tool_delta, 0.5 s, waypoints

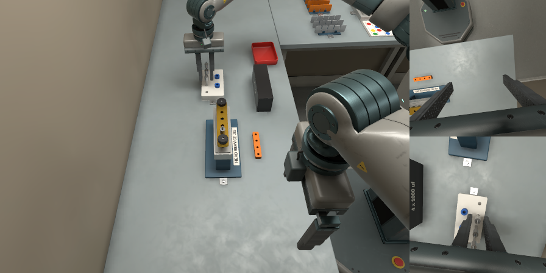R -30 660 783, 0 100 0, -100 0 1, 28. L 146 483 202, 0 100 0, -1 0 -100, 128. Base. Camera 729, -4 79 61, 100 5 0

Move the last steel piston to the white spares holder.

R500500488 L500500500 B500500500
